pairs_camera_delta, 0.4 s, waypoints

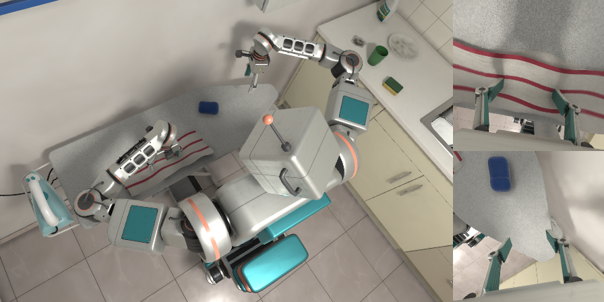R 107 -325 1403, -17 40 90, -14 -91 38, 87. L -272 43 1318, -18 41 90, 82 -44 36, 116. Camera 2141, 17 -40 -90

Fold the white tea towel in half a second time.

R: position x=-1 y=+0 z=+0 | L: position x=+0 y=+0 z=+2 rotation rx=+0.4 ry=+0.6 rz=-0.1
